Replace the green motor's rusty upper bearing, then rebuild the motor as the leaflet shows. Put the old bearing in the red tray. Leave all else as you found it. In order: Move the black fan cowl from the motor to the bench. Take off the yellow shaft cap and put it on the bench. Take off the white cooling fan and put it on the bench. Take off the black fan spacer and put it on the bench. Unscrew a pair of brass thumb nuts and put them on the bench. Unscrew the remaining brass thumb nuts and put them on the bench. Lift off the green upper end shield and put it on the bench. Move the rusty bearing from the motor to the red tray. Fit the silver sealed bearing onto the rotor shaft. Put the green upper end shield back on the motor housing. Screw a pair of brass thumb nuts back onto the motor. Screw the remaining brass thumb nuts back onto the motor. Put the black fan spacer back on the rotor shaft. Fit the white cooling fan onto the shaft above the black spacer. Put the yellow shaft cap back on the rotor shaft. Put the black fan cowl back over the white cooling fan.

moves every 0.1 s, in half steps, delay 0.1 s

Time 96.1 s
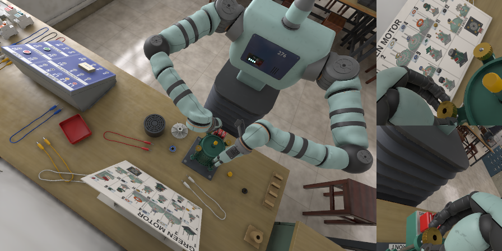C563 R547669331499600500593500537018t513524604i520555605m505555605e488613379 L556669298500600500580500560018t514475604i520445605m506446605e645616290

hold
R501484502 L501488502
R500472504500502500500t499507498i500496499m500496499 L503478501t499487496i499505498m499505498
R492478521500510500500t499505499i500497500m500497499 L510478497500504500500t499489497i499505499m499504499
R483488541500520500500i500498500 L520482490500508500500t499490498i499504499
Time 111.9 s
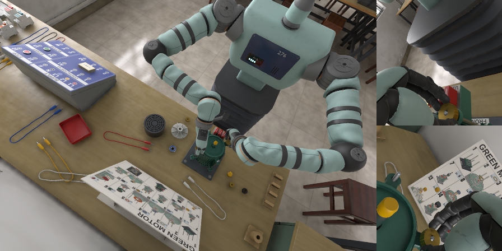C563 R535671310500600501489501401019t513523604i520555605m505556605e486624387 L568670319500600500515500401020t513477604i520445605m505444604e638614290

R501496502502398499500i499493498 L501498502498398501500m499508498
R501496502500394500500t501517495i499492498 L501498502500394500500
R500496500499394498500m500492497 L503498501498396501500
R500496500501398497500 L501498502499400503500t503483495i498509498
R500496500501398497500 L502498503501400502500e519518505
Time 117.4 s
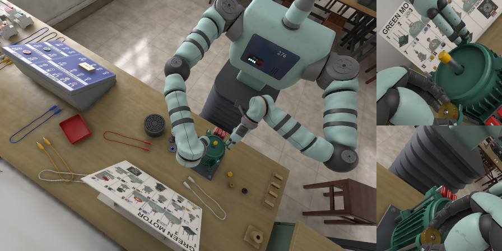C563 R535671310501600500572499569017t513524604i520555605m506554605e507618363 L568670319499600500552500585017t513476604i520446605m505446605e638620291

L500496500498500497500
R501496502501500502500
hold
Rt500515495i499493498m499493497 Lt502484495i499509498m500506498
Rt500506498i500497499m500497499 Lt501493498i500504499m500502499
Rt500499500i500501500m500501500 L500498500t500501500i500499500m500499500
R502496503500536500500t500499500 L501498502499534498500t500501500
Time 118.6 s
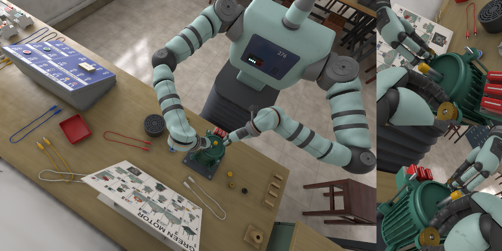C563 R535671310498600501600502506023t513521604i521557605m505557605e493621375 L568671319502600500595498532024t513479605i520443606m505443605e654618290

R499496503499602498500 L500496500501602502500
R499498503497600499500 L499496498501598502500
R500498504497600499500 L499496498503600501500
R503496505497600499500 L498496501503602501500
R504496502497602499500i499499500 L499496503503606501500
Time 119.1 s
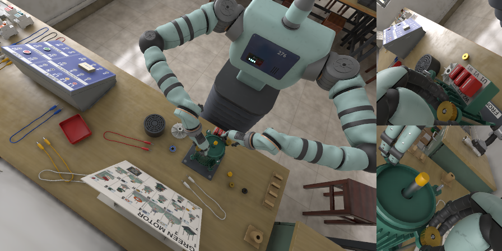C563 R535671310499600501560502420023t513521604i521557605m505557605e482616389 L568671318501600499579498439026t513480605i520441606m505442605e654610289

R503496501497606499500 L500496504502608499500
R500494500497588499500t500499500 L499496503502588499500
R500494500497544502500 L499496503502546499500
Lm500499500
Ri500501500
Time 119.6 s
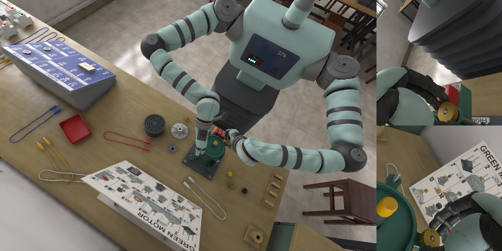C563 R535670310501600500485500401023t513520604i520556605m505557605e484618385 L568671319500600500512500401026t513480605i520441606m505442605e639614290

hold
R501498502500502500500t499504500i500497500m500496500 Lt500495500i500506500m500505500
L501496502500502500500m500505500
Rt499502500
Rt500506499i500499500 Lt500493498i500502499m500501499
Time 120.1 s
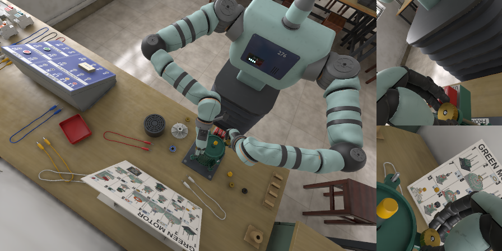C563 R535671310500600500484500401020t513522604i520555605m505555605e485618385 L568670319500600500510500401021t513478605i520445606m505445605e638614290

R502498503501480502500t501513497i499496499m500496498 L501498502500480500500t501486496i499505498m500504498
R502498503503436501500t502519494i499493498m500493497 L501498502498436501500t502481493i499508497m500507496
R502498503502404499500 L502496503498404501500m500507497
R501498502499396498500t501518494i499491497m500491497 L502496503501396502500t502481494i498510497m500508497e568476496
R498496501499398498500 L503498501501396502500
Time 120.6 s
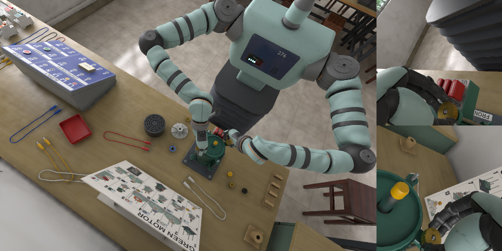C563 R535671311499600502526502404017t514524604i520554605m505555605e482615389 L568671319501600499550499414018t513476604i521445605m505445604e648613289

R498496501500400500500 L503498501498400501500
R500498500499400498500 L502498503500402500500e524500502
R501498502501396497500 L502498503500398500500e518546506
R501496502502392499500 L501498502498394501500
R503496501500392500500 L501496502498390504500
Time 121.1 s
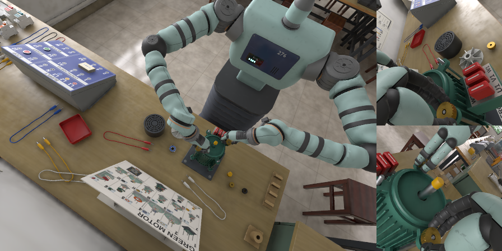C563 R535671310500600500595500468017t514525604i520554605m506554605e486618382 L568671319502600500600498494018t512475604i520445605m505445605e657611290

R502498503500390500500 L501496502498390504500
R502496503501390502500 L500498500498390501500
R501496502501402502500 L500496500497402499500
R501496502499442503500 L498496501495442499500
R502496503500480504500
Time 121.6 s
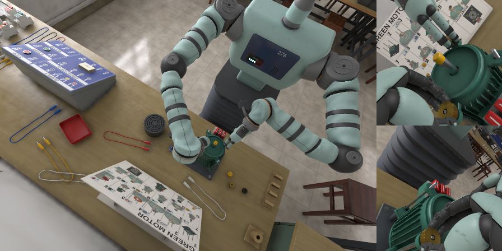C563 R535671310502600500578499563017t514524604i520554605m506554605e505617363 L568670319500600502558499581018t513475604i520445605m505445605e641620291

L500496500
hold
Rt500512496i499494498m499494497 Lt502487496i499507498m500506498
R501498502500498500500t500504499i500498499m500498499 Lt501496499i500502499m500502499
R501498502500508500500t500499500i500501500m500501500 L501496502500508500500t500501500i500499500m500499500
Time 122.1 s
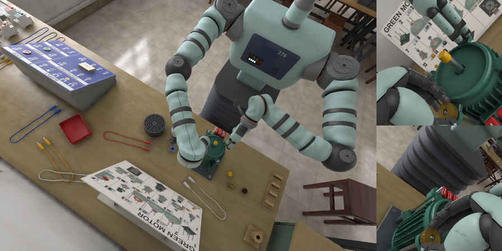C563 R535670310500600501572500569017t514524604i520554605m506554605e508617362 L568670319500600500551500586018t513476605i520445605m505445605e637620292

R502496503498550501500t500499500i500501500m501501500 L501498502500548500500t500501500i500498500m500498500
R500498504499590503500t500498500i500502500m500502500 L501498502500590500500t500501500i500498500m500498500
R499498503500604500500m500502500 L502496503500606500500t499502500i500497500m500497500
R499496503499608498500e430506573 L504498502500608500500i500498500m500498500
R498496504497606499500 L501498502500608500500m500499500
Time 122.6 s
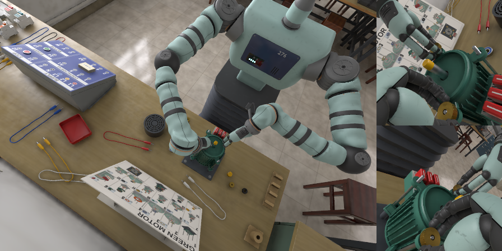C563 R535671310499600501598501520023t514521604i521557605m506556605e496620372 L568671319501600500589499545024t513478605i520442605m505443605e652619291

R498498504497604499500 L501496502501606502500
R499498503499602498500 L500496500503602501500t500501500
R499498503499600498500t499500500m500501500 L498496497503598501500m500501500
R500498504500600500500 L499496498503600501500
R503498505498602501500i500501500 L499496503503602501500
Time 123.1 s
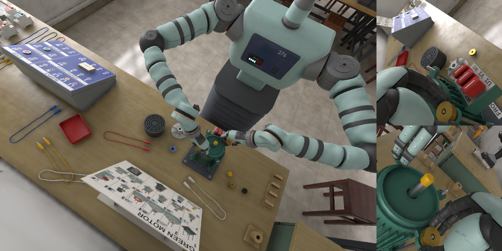C563 R535671310499600501570502429023t514521604i521557605m506557605e482614388 L568671319501600499587498450026t512480605i520441605m505441605e656609289

R504496502497604499500 L500496504503606501500
R503494501496604500500i499500500 L500496504502606499500
R500494500497576502500 L499494503502576499500
R500496500497532502500 L499496503502532499500
hold
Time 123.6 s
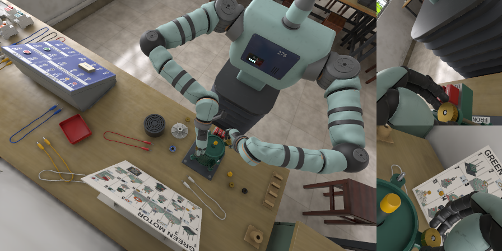C563 R535670310500600501487501401024t513521604i520558605m506558605e484614385 L568670319500600500514500401026t512480605i520441605m505442605e640614290

hold
R502496503500502500500m500499500 L504496502498502501500t500498500i500501500
Rt500505500i500497500m500495500 Lt500494500i500505500m500504500
R501498502 L501498502499502498500
R501498502501492502500t499502500i500496500 L501498502499494498500t500499499i500504500m500504500
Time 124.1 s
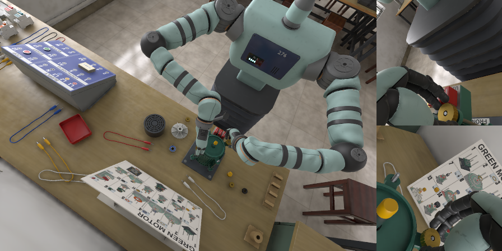C563 R535670310500600500484500401022t513521604i520557605m506557605e485614384 L568670319499600500510500401023t512478605i520443605m505443605e639614290

R501498502503454501500t500503499i501500500m499498499 L501498502500454500500t501493498i499502499m500502499
R502500503502414499500t500511497i500497499m499495498 L501498502500412500500t502485495i499505498m500504498
R502498503500398500500t501518495i499493498m499492497 L501498502500398500500t502480494i499507498m500507497e571480494
R501496502499398498500t501518495i498492498m500492497 L503498501499400503500i499507498
R500496500501402497500i498491498m500490497 L503496501499402503500i499508498m499508497
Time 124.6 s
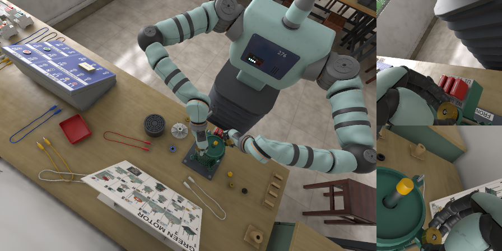C563 R535671311498600502537502407017t513525604i520555605m505555605e482611388 L568671319501600499560498420018t512476604i520445605m506445605e650612289

R500496500501404497500t501517494m500490496 L502496503501402502500
R502496499501398497500i499491497 L500498504501400502500i498509497e524526504
R503496501499394498500 L500498504498396501500
R503496501499392498500 L501496502498390501500
R501496502500392500500 L500496500499390503500
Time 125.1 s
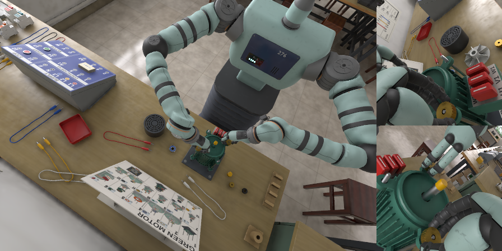C563 R535671310499600501598501478016t515525604i520555605m504554605e488617380 L568671319502600500600498504017t511474604i520445605m505445605e657612290

R502496503500392500500 L500496500497390502500
R504496502501392502500t499517495m501492497 L500496500496390500500
R504496502501420502500 L500496500496422500500
R502496503499464503500 L500496500496466500500
R502496503500490504500 L500496500
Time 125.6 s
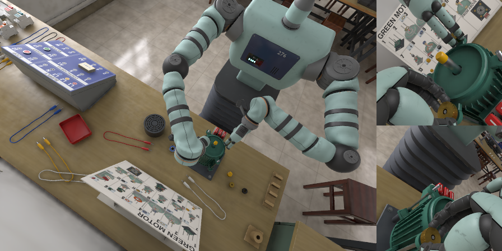C563 R535671310501600500575499567017t514524604i520554605m505554605e506617363 L568670319500600501555500584017t512475604i520445605m505446604e639619291

hold
R501496502t499518494i499493498
Rt499509498i499497499m500496499 Lt501492498i499504499m500503499
Rt500499500i499500500m499500500 Lt500501500i500499500m500499500
R502496503500528500500i500501500m500501500 L503496501499526498500
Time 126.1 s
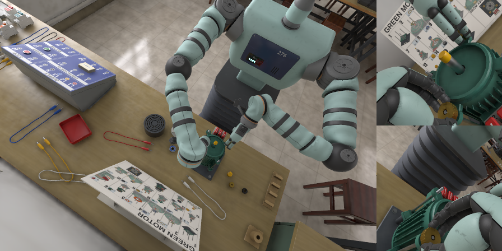C563 R535670310500600500572500570018t514524605i520555605m506554605e508616362 L568670319500600500551500586018t512476604i520445605m505445605e637619291

R502498503500572500500t500498500i500501500m500502500e447524544 L503498501502572499500t500501500i500498500m500498500
R499498503499600503500t500498500i500502500m500502500 L501498502502600499500t500501500i500498500m500498500
R499496503498608501500i500502500m500502500 L501498502498610501500
R499496503499608498500 L502498503500610500500
R498498504499606498500t500499500m500502500 L502496503501606502500t500501500
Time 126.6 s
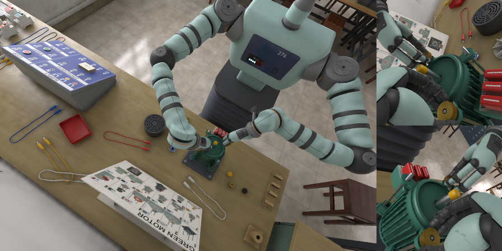C563 R535671310498600501600502499024t514520605i520557605m505557605e493620374 L568671319502600499597498525023t512478605i520442605m505443605e654618290

R498498504497602499500i500499500 L500496500501602502500i500501500m500501500
R499498503497600499500i500499500 L499496498503600501500
R502498503499600498500t499500500i500501500 L499496498503600501500i500501500
R502496503500600500500i500501500 L500496500503602501500
R504496502498602501500 L501494502503604501500
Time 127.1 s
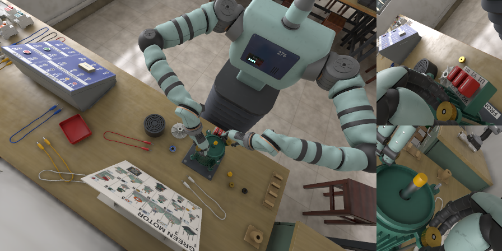C563 R535671311499600502555502417025t513520605i520558605m505558606e482616389 L568671318501600498575498434024t512479605i520443605m504443605e655610289

R503496501497606499500 L499496503503606501500
R502494499496594500500 L499496503502594499500
R500496500497554502500 L499496503500554500500
R501496502 L502496503500518500500t500501500
R504496502499502503500 L502496503i500499500m501499500
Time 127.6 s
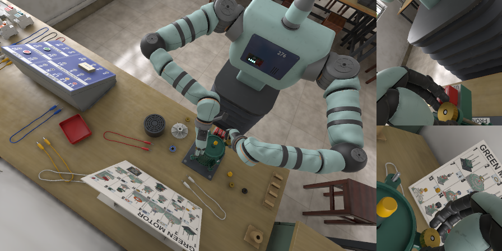C563 R535671310501600500485501401025t513520605i520558605m505558606e484616385 L568670319500600500511500401023t512479605i520443605m504443605e639614290

hold
hold
Rt500506500i500497501m500496500 Lt501495500i500503500m500503500
R499498503500502500500i500496501m500495500 L501498502499502498500i500504500m500504500
Ri500495500 L501498502i500504500m500504500
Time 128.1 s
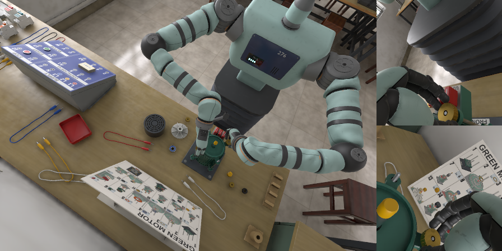C563 R535670310500600500484500401022t513522605i520557606m505556606e485616384 L568670319500600500510500401022t512478605i520444605m505444605e638614290

R501498502500494500500t500506498i500499499m500498499 L501498502500492500500t501496499i499500500m500501500
R501498502500454500500t501513496i499496498m500496497 L501498502498454501500t501488497i499503499m500504498
R502500503502412499500t501516495i499495498m500494497 L501498502498414501500t502482494i499506498m500507497
R501498502502396499500t501517494i499493498m500493497 L501498502501396502500t502482494i499508498e574482495
R500496500499396498500t501517494i499492498m500492497 L503498501501394502500t502481494i499509498m499508497
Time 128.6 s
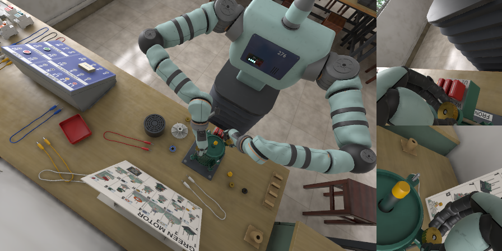C563 R535671311499600502528502404018t513525604i520555605m505556605e482615388 L568671319501600499552498415018t512476604i520445605m506445605e646613290

R498496501499400498500t501518494i499491498m500490497 L503498501498398501500
R500496500499402498500 L502498503498402501500i498509497e529482501
R502496499501398497500 L502498503501400502500m500509497e522530505
R503496501501392497500 L502498503501394502500
R503496501499392498500 L501498502499392503500
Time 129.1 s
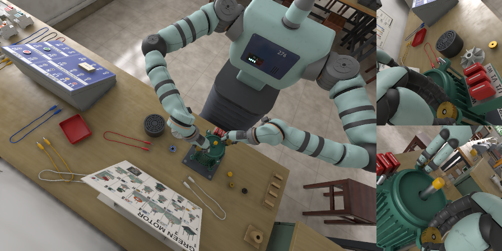C563 R535671310499600501595501470017t514525604i520555605m505555605e485617384 L568671319502600500600498495017t512475604i520445605m505445605e657610290

R503496501500392500500 L500498500497390502500
R504498502501390502500 L501498502497390502500
R504498502501392502500 L498498501497392502500
R503496501499424503500 L498496501496426500500
R501496502499468503500 L500496500495470499500
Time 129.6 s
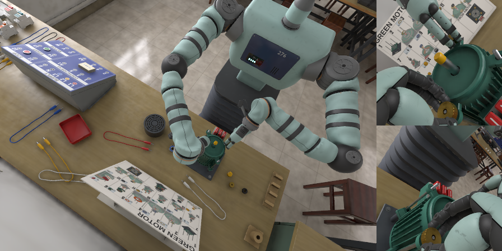C563 R535671310501600500577499564017t514524604i520554605m505554605e504617364 L568670319499600501557500582018t512475604i520446605m505446605e642619291

hold
hold
Rt500516495i499493498m499493497 L500498500500498500500t502483494i499508498m500507497
R502496503501506502500t500507498i499497499m500497499 L500498500500506500500t501492498i499503499m500503499
R502498503501544502500t500499500i500501500m501500500 L501498502501546497500t500501500i500499500m500499500
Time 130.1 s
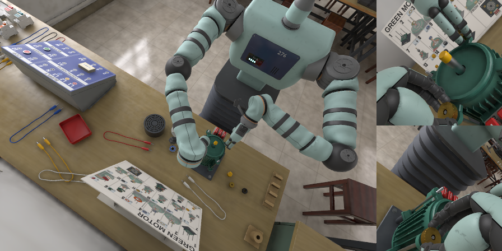C563 R535670310500600500572500569017t514524604i520554605m505554605e507617362 L568670319499600500552500586018t512476604i520446605m505446605e637619291

R501498502498586501500m501501500 L501498502501586497500
R499498503498604501500t500499500i500502500m500502500 L501498502500604500500t499501500i500498500m500498500
R499496505500610500500t501499500i500502500m500503500e428504574 L501498502498610501500t500502500i500498500m500498500
R499496505499608498500t501498500i500502500 L504498502500610500500i500498500m500498500
R499498503497604499500i500502500m500502500 L503496501500606500500
